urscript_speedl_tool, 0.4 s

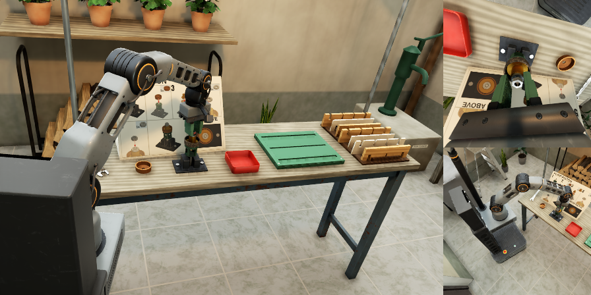R -23 620 1112, 1 100 0, -77 1 -63, 25. Base. Camera 778, 7 52 85, 99 -12 0

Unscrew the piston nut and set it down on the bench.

speedl(in_tool([-0.001, 0.000, -0.001, -0.01, 0.01, 2.07]), a=5)
rq_move(186)
set_base([0.000, 0.000, 0.000])
